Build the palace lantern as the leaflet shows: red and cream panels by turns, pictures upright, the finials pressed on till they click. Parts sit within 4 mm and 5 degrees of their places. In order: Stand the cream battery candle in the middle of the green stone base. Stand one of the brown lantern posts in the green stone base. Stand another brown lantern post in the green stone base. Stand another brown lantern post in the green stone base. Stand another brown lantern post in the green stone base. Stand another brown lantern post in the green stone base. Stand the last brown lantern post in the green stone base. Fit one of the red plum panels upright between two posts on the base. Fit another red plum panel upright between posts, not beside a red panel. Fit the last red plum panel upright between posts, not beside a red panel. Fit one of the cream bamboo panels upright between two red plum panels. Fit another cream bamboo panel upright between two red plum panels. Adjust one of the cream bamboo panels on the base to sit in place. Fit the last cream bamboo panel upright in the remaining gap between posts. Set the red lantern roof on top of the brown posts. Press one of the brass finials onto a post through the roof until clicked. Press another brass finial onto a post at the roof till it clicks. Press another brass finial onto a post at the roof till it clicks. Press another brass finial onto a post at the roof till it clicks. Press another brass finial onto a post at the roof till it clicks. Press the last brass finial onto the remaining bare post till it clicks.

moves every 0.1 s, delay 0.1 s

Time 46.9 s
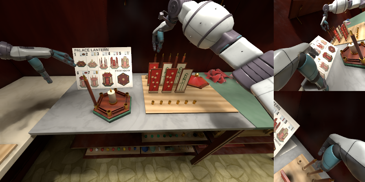C539 R536547424500600500463500593012t521535653i523581655m508554592e605540316 L398560359524594525435534432119t522514652i530370654m506370654e330543227 E499539

R500515500
R500523500
R500526500499501501500
R500528500e506513497
R500528500t500501501i500497500
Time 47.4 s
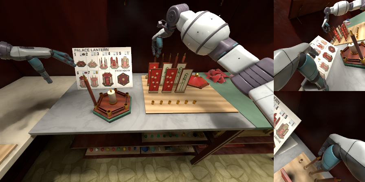C539 R535557424500600499463501593012t521535653i523581655m508554592e607545315 L398560359524594525435534432119t522514652i530370654m506370654e330543227 E499539

R500522500t500504500i501494500
R500515500t500505500i501494500
R500508500t500506500i501493500
Rt500505500i500494500
Rt500502500i500498500
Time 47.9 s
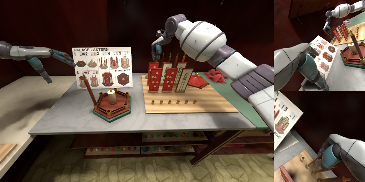C539 R535566424499600499463501593004t521540654i524574656m508555592e609549314 L398560359524594525435534432119t522514652i530370654m506370654e330543227 E499539

Rt501505498i501494498
R500501500t501510497i502489496m501500496
Rt502514495i503485494
Ri502486495m500500496
Rt501515496m500500496
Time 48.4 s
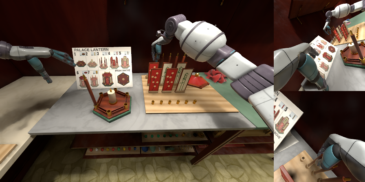C539 R535566424499600499463501593002t521541653i525571655m509555589e609550314 L398560359524594525435534432119t522514652i530370654m506370654e330543227 E499539

Rm500500496
Rm500500496
R500498500
R500490500t502514496m500500496
R500480500
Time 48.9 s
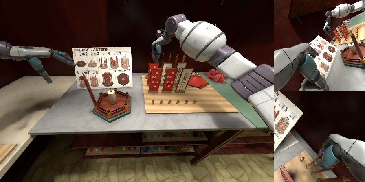C539 R535565424499600499463501593001t521541653i524572655m509555584e609549314 L398560359524594525435534432119t522514652i530370654m506370654e330543227 E499539

R500470500
R498464499m500501497
R493459493e494476503
R485457486500499500500e495475502
R477461477501498500500
